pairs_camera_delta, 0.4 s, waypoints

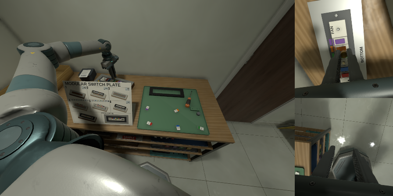R 602 266 333, 0 64 77, -12 76 -63, 44. L -283 -176 861, 0 65 76, -34 72 -61, 16. Base. Head 27 50. Camera 668, 0 -64 -77

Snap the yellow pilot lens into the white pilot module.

R: position x=+0 y=+0 z=+0 | L: position x=-46 y=-6 z=+32 rotation rx=+0.4 ry=-0.4 rz=+0.3 grip=-16 | base forward=+0 left=+0 turn_left=+0.0
